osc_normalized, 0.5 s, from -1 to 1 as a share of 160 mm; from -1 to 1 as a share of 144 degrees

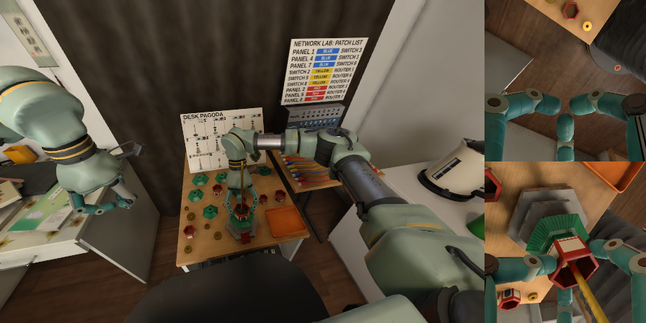R 432 -97 106, -41 3 -91, -91 4 42, 47, tips 0 -18 134, 33 18 147, -33 18 147. L 392 205 287, 0 0 -100, -50 -87 0, 11, tips 0 14 132, 12 -7 132, -12 -7 132. Base. Camera 109 -20 613, 73 -18 -66, -24 -97 0

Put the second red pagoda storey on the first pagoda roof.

[-0.002, -0.001, -0.078, 0.000, 0.000, 0.000, 0.55, 0.000, 0.000, 0.000, 0.000, 0.000, 0.000, 0.000, 0.000, 0.000, 0.000, 0.000, 0.000, 0.000, 0.000, 0.000, 0.85, 0.000, 0.000, 0.000, 0.000, 0.000, 0.000, 0.000, 0.000, 0.000, 0.000, 0.000, 0.000]
